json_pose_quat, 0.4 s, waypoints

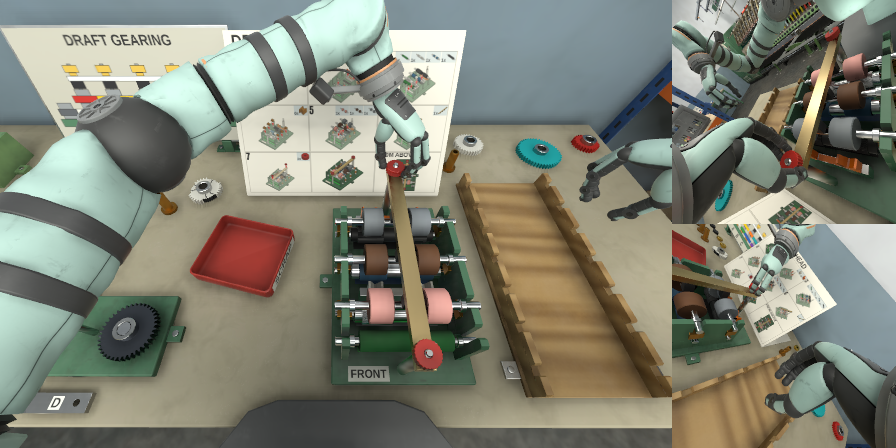R 413 -343 192, 0 0 -100, 91 42 0, 21, tips 13 22 104, 18 56 105, 3 56 105. L 524 -98 150, -1 -1 -100, 57 82 -1, 25, tips 19 -21 104, 18 -59 105, 3 -58 105. Base. Head 0 42. Camera 197 -2 461, 56 0 -83, 0 -100 0
{"right": {"position": [0.413, -0.343, 0.192], "rotation": [0.001, -0.538, -0.843, 0.001], "gripper": 0.021, "thumb": [0.013, 0.022, 0.104], "index": [0.018, 0.056, 0.105], "middle": [0.003, 0.056, 0.105]}, "left": {"position": [0.524, -0.098, 0.150], "rotation": [0.002, -0.301, -0.954, 0.003], "gripper": 0.025, "thumb": [0.019, -0.021, 0.104], "index": [0.018, -0.059, 0.105], "middle": [0.003, -0.058, 0.105]}, "base": [0.000, 0.000, 0.000], "head": [0.002, 0.734]}

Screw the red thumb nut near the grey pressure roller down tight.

{"right": {"gripper": 0.022}, "left": {"gripper": 0.038, "thumb": [0.014, -0.014, 0.104], "index": [0.018, -0.065, 0.105], "middle": [0.003, -0.064, 0.105]}, "head": [0.000, 0.732]}
